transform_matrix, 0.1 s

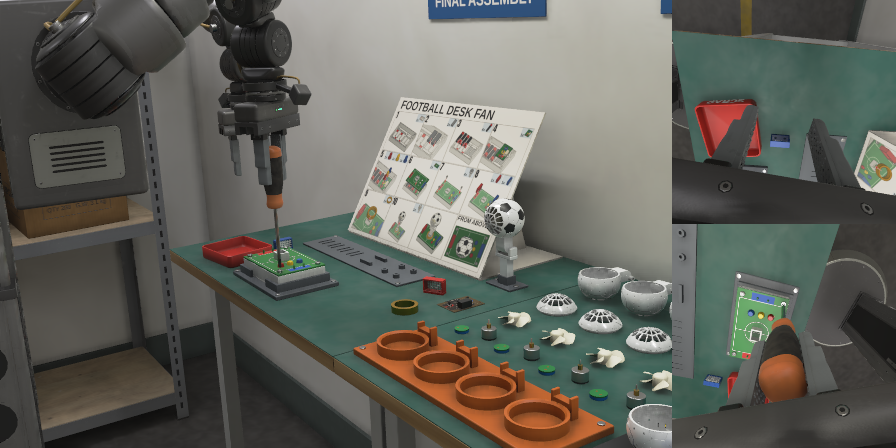R 350 -44 203, 0 -1 -100, -81 -58 1, 29. L 412 310 152, 0 0 -100, 100 0 0, 48. Base. Camera -32 -1339 469, 34 91 -25, 93 -37 -6
right matrix: 0.581 -0.814 -0.002 0.350 -0.814 -0.581 -0.008 -0.044 0.005 0.006 -1.000 0.203; gripper: 0.029
left matrix: -0.003 1.000 0.001 0.412 1.000 0.003 -0.001 0.310 -0.001 0.001 -1.000 0.152; gripper: 0.048
base: 0.000 0.000 0.000

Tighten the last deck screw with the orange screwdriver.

right matrix: 0.920 -0.391 0.012 0.349 -0.391 -0.920 -0.007 -0.043 0.014 0.001 -1.000 0.203; gripper: 0.021
left matrix: -0.003 1.000 0.001 0.411 1.000 0.003 -0.001 0.310 -0.001 0.001 -1.000 0.152
